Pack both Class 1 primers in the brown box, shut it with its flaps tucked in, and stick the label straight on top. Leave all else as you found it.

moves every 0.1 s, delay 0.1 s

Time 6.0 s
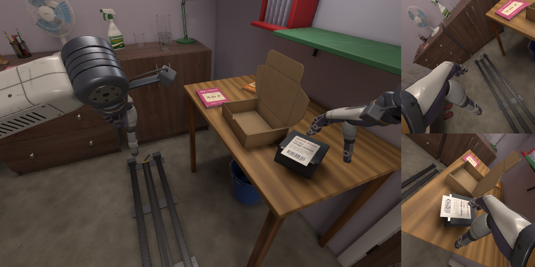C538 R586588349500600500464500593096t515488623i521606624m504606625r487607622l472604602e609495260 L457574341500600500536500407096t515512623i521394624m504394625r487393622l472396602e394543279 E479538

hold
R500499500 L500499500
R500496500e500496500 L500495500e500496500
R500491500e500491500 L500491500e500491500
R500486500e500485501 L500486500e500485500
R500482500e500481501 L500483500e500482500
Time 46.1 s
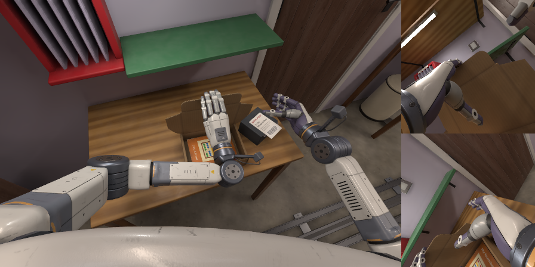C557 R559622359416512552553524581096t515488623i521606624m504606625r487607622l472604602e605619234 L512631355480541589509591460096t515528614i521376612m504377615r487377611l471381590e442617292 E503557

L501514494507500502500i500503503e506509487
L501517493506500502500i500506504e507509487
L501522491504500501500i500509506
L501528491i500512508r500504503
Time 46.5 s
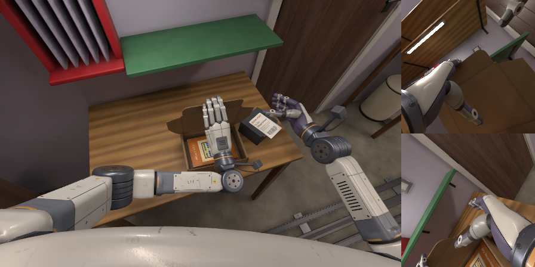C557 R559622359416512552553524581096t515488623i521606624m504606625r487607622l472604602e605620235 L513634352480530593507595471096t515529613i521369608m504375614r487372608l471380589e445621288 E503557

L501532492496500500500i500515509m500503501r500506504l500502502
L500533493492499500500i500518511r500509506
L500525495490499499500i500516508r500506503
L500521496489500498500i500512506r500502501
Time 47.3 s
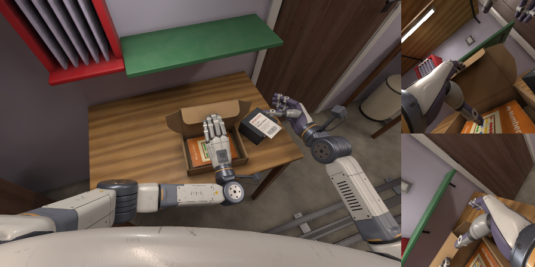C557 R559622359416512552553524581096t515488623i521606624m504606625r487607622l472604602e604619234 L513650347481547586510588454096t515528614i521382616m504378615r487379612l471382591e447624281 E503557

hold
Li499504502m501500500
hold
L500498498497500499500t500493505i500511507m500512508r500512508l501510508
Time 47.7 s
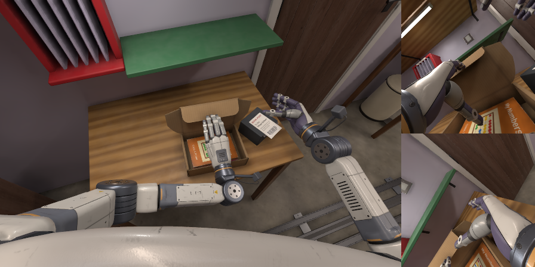C557 R559622359416512552553524581096t515488623i521606624m504606625r487607622l472604602e604620234 L513650347481548586510588453096t515528614i521382616m504378615r487378612l471382591e447624281 E503557

R499502501 L502491490493500498500t500488507i500511507m500512508
R498502500 L504483482489500498500i500512507m500512507r500512508l501510508e492501499
R497502500501500500500 L505479475487500497500i500506503l500506504e494501498
R497502500 L506477472487499497500t500495503i500503502m500506503r500504502l500504503e498505490
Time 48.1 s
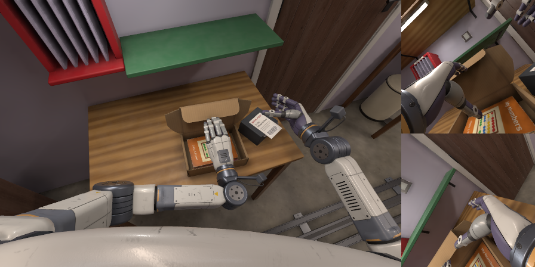C557 R558623359416512552553524581096t515488623i521606624m504606625r487607622l472604602e604620234 L515645340483559579513581443096t515517621i521393623m504388623r487390621l472393600e444625280 E503557

R496503501 L506479471489499498500t500496503e502509480
R496503500 L503477476492499497500t500500499i500504502m500505502r500508501l500505504e503511477
R496502500501500500500 L499472485495498493500t500493501i500505502m500504501r500501500l500501501e503510478
R496503500 L492466494495496488500t500498501i501500500m500501500e501506485
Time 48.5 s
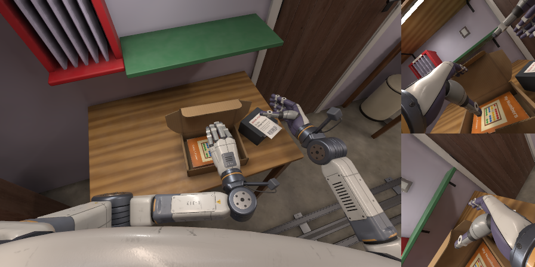C557 R557624359415511552553523581096t515488623i521606624m504606625r487607622l472604602e602621234 L516635330486569571518572433096t515515621i521397625m504394625r487396622l472398603e445629272 E503557

R495503501 L484462502493494482500e499502493
R495503501 L478462508492493478500e496500498
R495504501501500501500 L474464511492493476500e494501499
R495504501 L471469512493494475500e491501497
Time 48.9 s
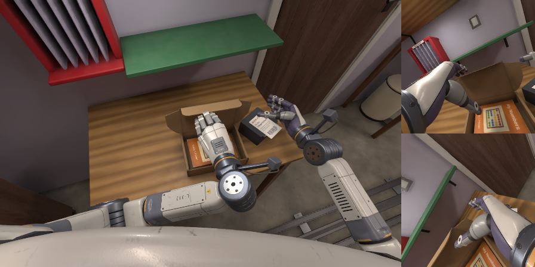C557 R555625359415510552553523582096t515488623i521606624m504606625r487607622l472604602e601622234 L509620332501578562543556429096t515512623i521394624m504394625r487393621l472396602e444629270 E503557

R494504501 L468474513495494474500e486502494
R494503500501500500500 L465482513496494473500e480503490
R495503500 L463489513498495472500
R496503500 L462496512500495472500
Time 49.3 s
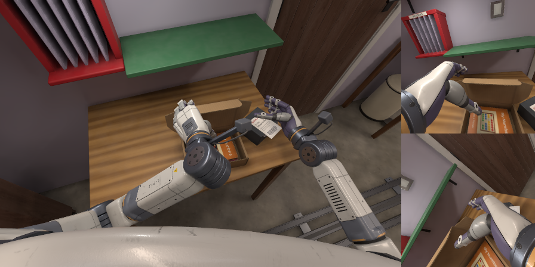C557 R552626359415509552553522582096t515488623i521606624m504606625r487607622l472604602e599623234 L496612337527577558565530430096t515512623i521394624m504394625r487393621l472396602e436630266 E503557

R496502501501501500500 L461503511502495472500
R496502501 L463511509504495473500
R496503500 L464518507507495473500e454495457
R497503500 L467523505510494474500e458492452
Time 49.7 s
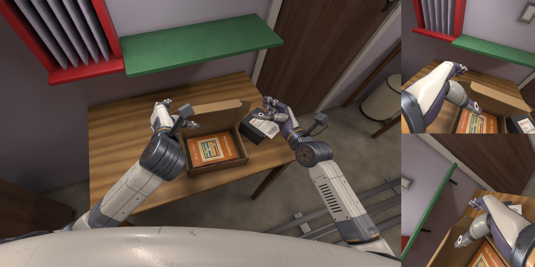C557 R551627360416509553554521582096t515488623i521606624m504606625r487607622l472604602e597624234 L482615342550558564577505436096t515512623i522394624m504394625r487393621l472396602e419630251 E503557

R497502500 L470527503512493475500e470492448
R497502500 L477528501513492475500e489495449
R498502500501500500500 L484527499514490476500e508500453
R498502501 L491521499512491479500e525504459
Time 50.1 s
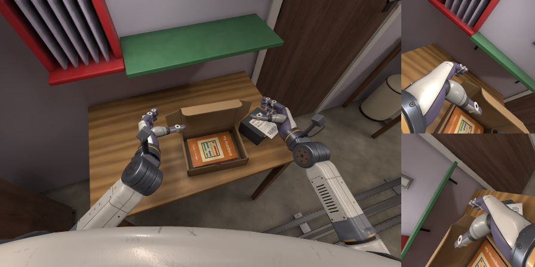C557 R550628360416509553554521582096t515488623i521606624m504606625r487607622l472604602e596625234 L472625343557526578582488444096t515512623i522394624m504394625r487393621l472396602e413628231 E503557

L496515499510492484500e536506464
L498508499506495490500e533504475
L500504499502497495500e518502488
R499500500 Le506501497
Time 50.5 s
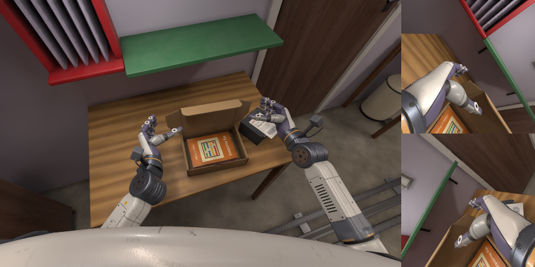C557 R549628360416508553554520582096t515488623i521606624m504606625r487607622l472604602e595625234 L470628343554509584583479449096t515512623i522394624m504394625r487393621l472396602e424630220 E503557

L500500501500500500500
hold
R499500501 L501499502
R491501510 L505500512
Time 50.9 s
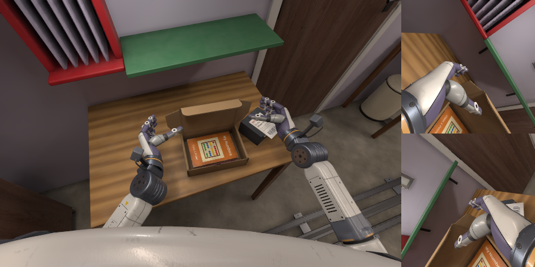C557 R549628360416509553554520582096t515488623i521606624m504606625r487607622l472604602e595625234 L470628343554509584583479449096t515512623i522394624m504394625r487393621l472396602e424630220 E503557

R481501519501500501500 L509501524501500500500
R474502523 L513502532e515508530
R472502520501500500500 L517502530501500500500e517507530
R474501506 L521501517e519505519
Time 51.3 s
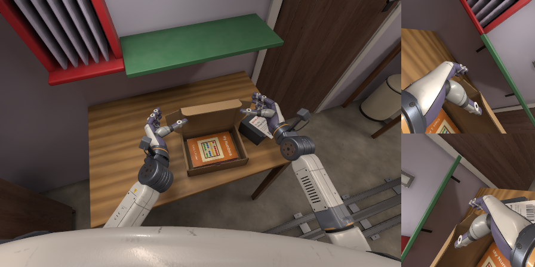C557 R540629368416507553554520582096t515488623i521606624m504606625r487607622l472604602e585629242 L476629354554508584583480449096t515512623i522394624m504394625r487393621l472396602e430633231 E503557

R478500492 L523500501e519503506
R486499480499500500500 L521498488499500500500e515501494
R490497476498500500500 L518497482498500500500e512500488
R489495478494499500500l499496503 L518494483495500498500l499504503e511500491
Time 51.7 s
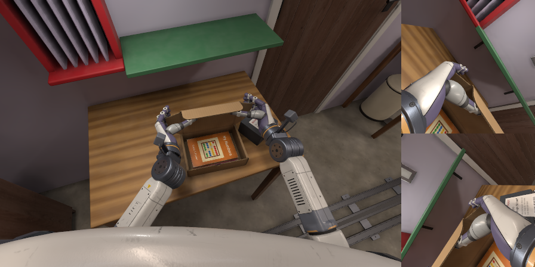C557 R534629363416509554555519582096t515488623i521606624m504606625r487607621l472611598e578632237 L482629352553510584584480450096t515512623i522394624m504394625r487393621l472389598e436634230 E503557

R486492482490499500500l500492506 L519492488492501496500l498505504
R486490488488499499500l500490506e485503499 L517490494489501495500l499507505
R489490493487499498500l501491505e497501508 L512490499487500496500l500507504
R490491497487499498500l500495503e505499516 L511491502487500496500l501507504e508502521
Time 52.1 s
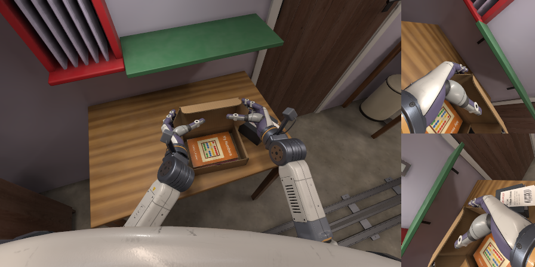C557 R530626357416519551555530578096t515488623i521606624m504606625r487608621l472604602e573633235 L488626348553519582583470453096t515512623i522394624m504394625r487393621l471394601e442634231 E503557

R491492499487500498500e507498520 L510492503487501497500l501507504e501502528
R491494501488500498500e504498521 L508493504488501497500r500501501l502506503e497500531
R490494501489500498500r500496501l501497502e499498520 L507494505489501497500l502506503e497499530
R492496500493499499500m500496501l501497502e497499513 L506496503m500503501r501504502l501503501e498499520
